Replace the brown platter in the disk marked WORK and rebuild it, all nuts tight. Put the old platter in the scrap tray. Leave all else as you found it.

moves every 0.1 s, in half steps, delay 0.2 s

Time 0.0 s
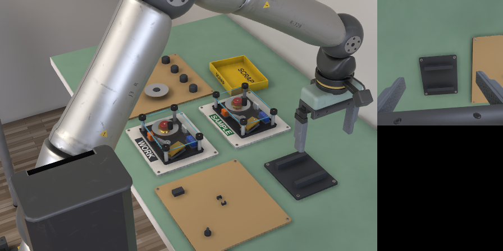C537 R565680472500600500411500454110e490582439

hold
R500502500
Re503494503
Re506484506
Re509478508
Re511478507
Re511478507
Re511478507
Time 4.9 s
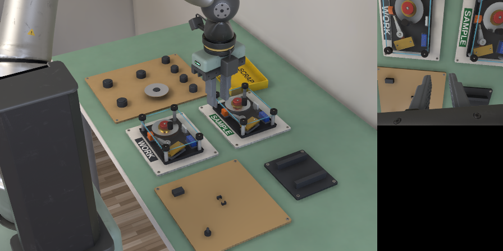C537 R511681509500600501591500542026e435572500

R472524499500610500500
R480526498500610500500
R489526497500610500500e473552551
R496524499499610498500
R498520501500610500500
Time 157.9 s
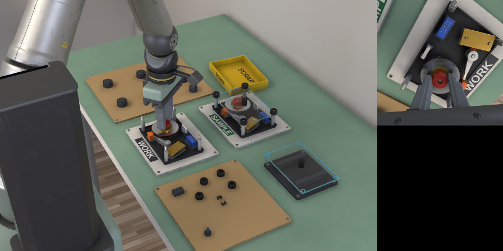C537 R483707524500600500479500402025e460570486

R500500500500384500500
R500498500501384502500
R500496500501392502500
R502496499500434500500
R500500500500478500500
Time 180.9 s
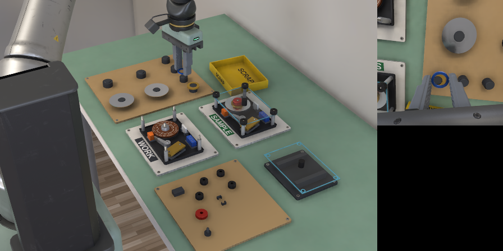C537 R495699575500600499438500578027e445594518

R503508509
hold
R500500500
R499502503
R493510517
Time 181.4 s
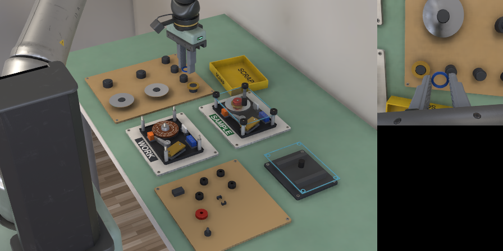C537 R496703581500600500438500578027e446598521

R485520530
R487530525499500498500
R495532510
R501522502
R502510499
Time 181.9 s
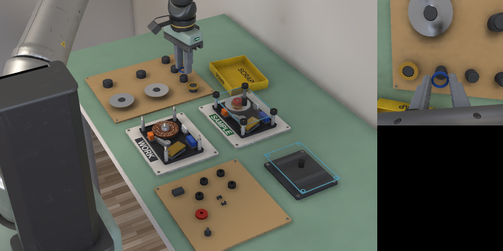C537 R494708585500600499438501578027e446604524

R499506498
R499506498
R500506500
hold
R500502500
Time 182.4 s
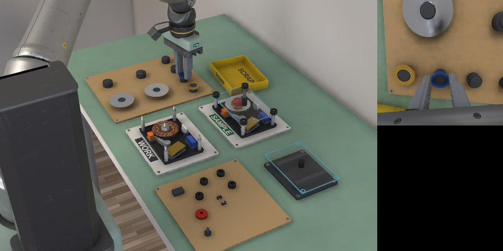C537 R494711585500600500438501578027e446605525

hold
hold
R500500500500500500510
hold
hold
hold
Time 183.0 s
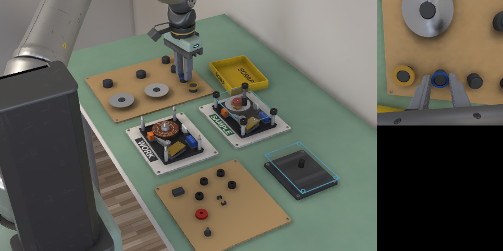C537 R494711585500600500438500578037e446605525

R499486498
R498460494
R494442470
R488440432
R484454402500500500536
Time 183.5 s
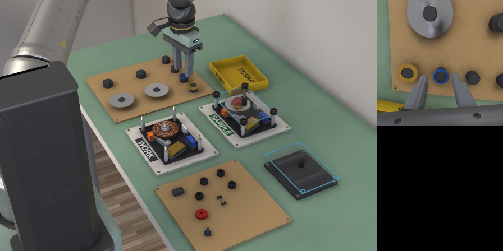C537 R493704583501600500438500578037e445599522

R479478387
R478494383
R477498381
R479500380
R479502380
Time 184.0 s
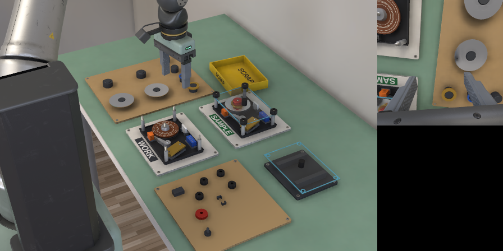C537 R488698553501600500438500578073e440578506

R479508387
R482520403
R488532432
R496534470
R500526494
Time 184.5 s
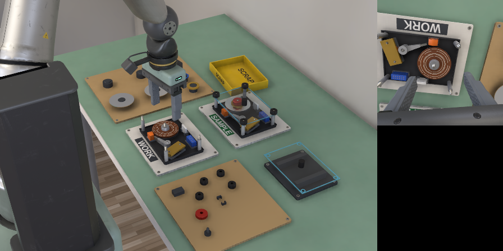C537 R483702525501600500438500578073e442569494

R500512500
hold
R500500500
hold
R500508500501502502500
R499520503
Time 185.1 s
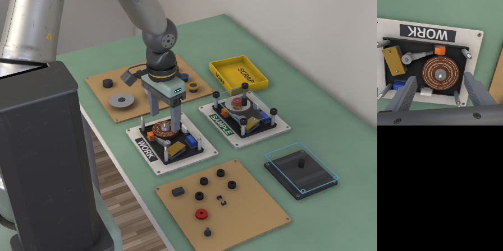C537 R483705524501600500438501578073e443570496

R501524502
R499520503
R500514500
R500508500
R500504500
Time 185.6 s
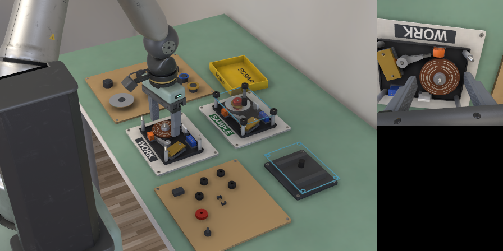C537 R483710525500600500439500579073e446573499

R500504500
hold
hold
hold
R500500500500500500483
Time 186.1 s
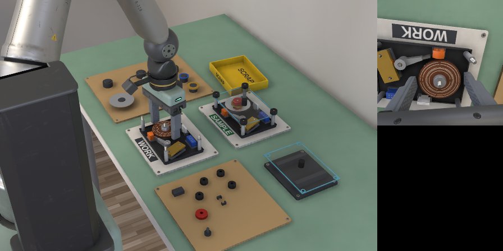C537 R483711525500600500439500579073e447574499

hold
hold
hold
R500494500500500500492
R500482500
R500474500
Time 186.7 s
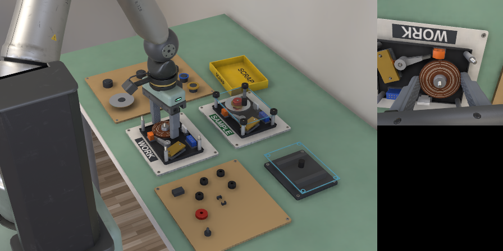C537 R483711524500600500439500579063e446573499

R500470500
R500474500
hold
hold
hold
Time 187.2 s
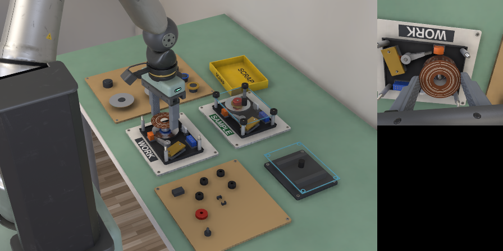C537 R483705525500600500439500579063e443570495

hold
R511474513500502500500
R525454532500506500500e480494498
R544462555500508500500
R560482577499510498500
R568496585500512500500
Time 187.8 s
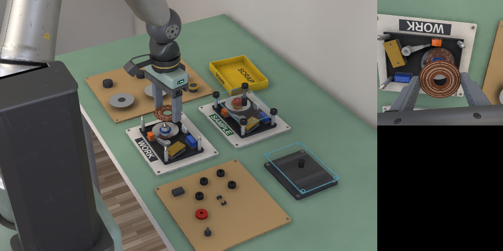C537 R486698529500600500441500581063e441570496

R567500585500512500500
R568500585500514500500
R569500587502514499500
R569500587502514499500
R567502585502514499500
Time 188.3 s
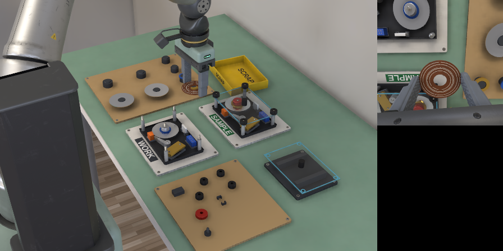C537 R505697553500600499451501587063e449585510

R567502585501512497500
R567502585501510497500
R559510575500508500500
R547518558502508499500
R526514533
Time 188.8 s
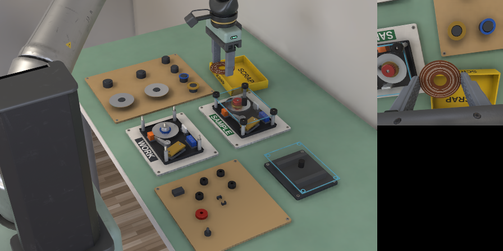C537 R523698576500600499461501592063e462608521

hold
hold
R500500500
R501504502
R508526512
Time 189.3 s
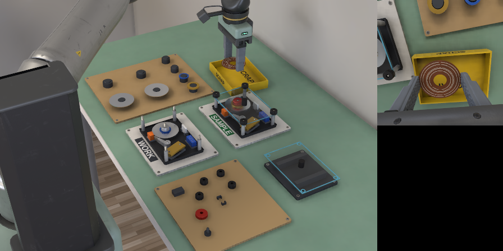C537 R528700582500600500464500593063e466614522

R514548523
R510558518
R504552505500502500500
R500538500
R500528500
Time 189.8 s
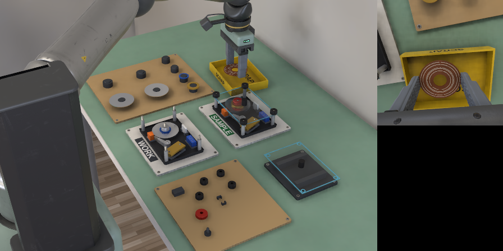C537 R530710585500600500464500593063e470625523

R500514500
R500508500
R500504500
hold
hold
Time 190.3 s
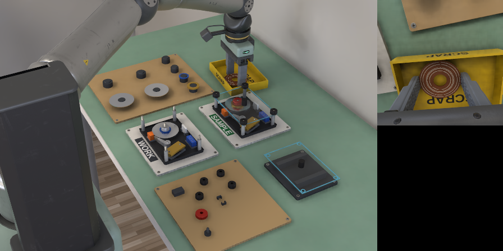C537 R530715585500600500465500594063e470627524

R500500500500500500510
hold
hold
hold
R498486501
R496456499
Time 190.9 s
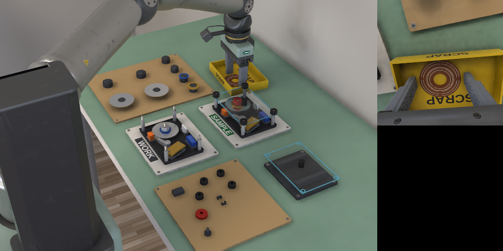C537 R530715585500600500465500594073e470627524

R474432492500498500500
R441422480500492500500
R406436472500488500500
R383464465498484501500e406400485
R373488462498482501500e407416480
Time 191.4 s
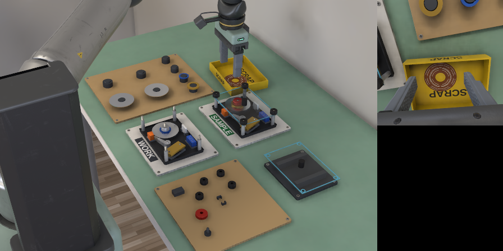C537 R521701582500600500461500592073e458607522

R371496461500480500500e415424474
R373506460498480501500
R377522461498482501500
R404540471498484501500
R446552484498486501500
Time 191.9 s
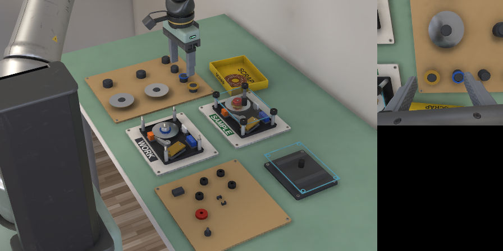C537 R486699572500600500445500584073e436588515

R479546494500490500500
R493522498501496502500
hold
hold
hold
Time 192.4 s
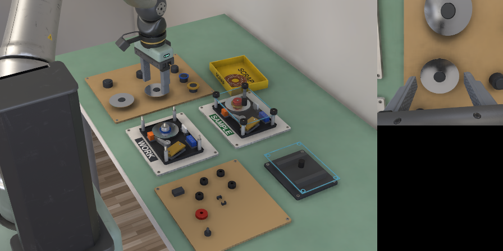C537 R475708569500600500438500579073e434589516

R502508499
R504516501
R503516501
R500510500
R498506501
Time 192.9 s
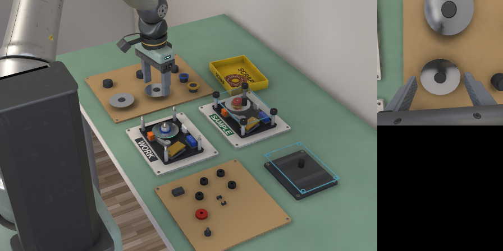C537 R476711569500600500438500579073e435590517

hold
hold
R500500500
hold
hold
R500500500500500500483
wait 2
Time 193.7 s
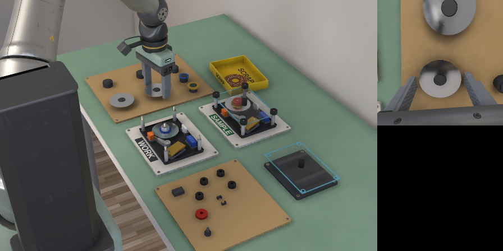C537 R476712569500600500438500579073e435591518

hold
R500488500500500500492
R499468498
R504448480
R508438449
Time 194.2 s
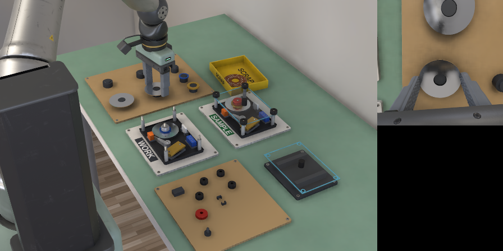C537 R476709569500600500438500579063e435589516

R514448422
R516470402
R518490395
R516498391
R517506393
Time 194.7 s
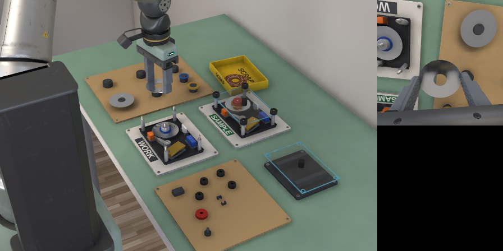C537 R479698547500600500438500579063e436574502

R516516398
R512526422
R506536460
R503532489
R501516497
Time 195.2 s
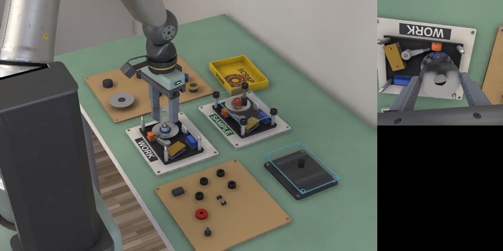C537 R483703524500600500438500579063e442570495

hold
R498500501
hold
hold
R501508502
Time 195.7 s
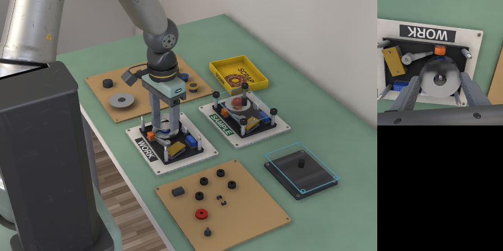C537 R483705524500600500438500579063e443571496

R501516502
R501516502
R500510500
R500508500
R500508500
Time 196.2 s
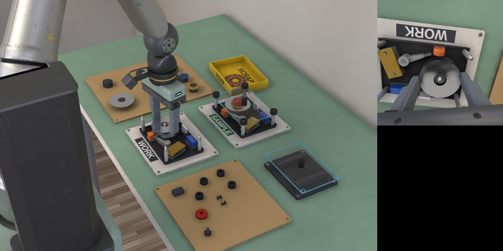C537 R483708525500600500438500579063e444572498

R500508500
R500510500
R500508500
R500506500
hold
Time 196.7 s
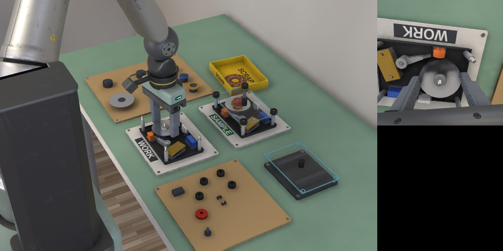C537 R483711525500600500438500579063e446574499

R500502500
hold
hold
R500500500500500500510
hold
hold
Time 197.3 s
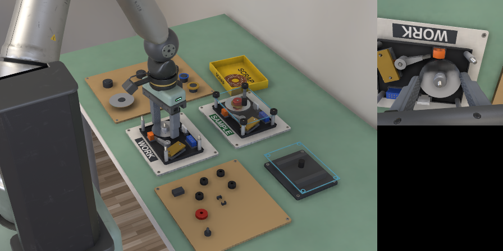C537 R483711525500600500438500579071e446574499

hold
R500496500
R500478500
R499456503
R502444518
R508444542
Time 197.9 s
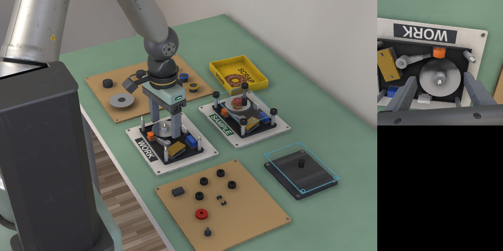C537 R483708525500600500438500579073e443571497

R516464579
R520484611500500500464
R523498625
R523500625
R524500627
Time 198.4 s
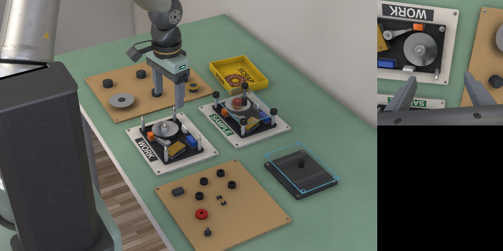C537 R486698544500600500438500579046e440576504

R524504627
R524516621
R522532609
R511546572
R505550534
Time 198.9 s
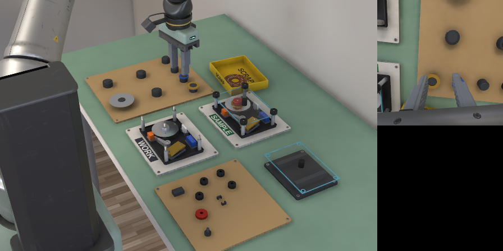C537 R493700578500600499438500579037e444597520

R503532509
hold
hold
hold
R500510500e494506506
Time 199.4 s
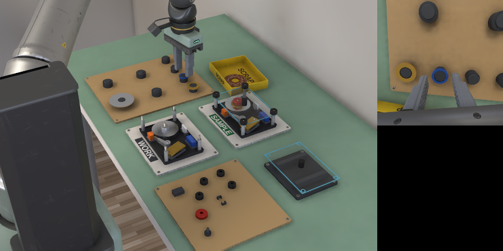C537 R494708585500600500438500579037e446603524

R500516500
R500516500
R502512499
hold
R500502500
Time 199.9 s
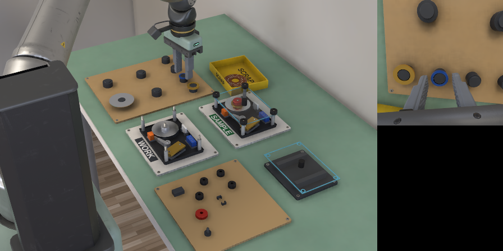C537 R494711585500600500438500579037e446605525

hold
hold
R500500500499500498486
hold
R500502500500500500500
hold
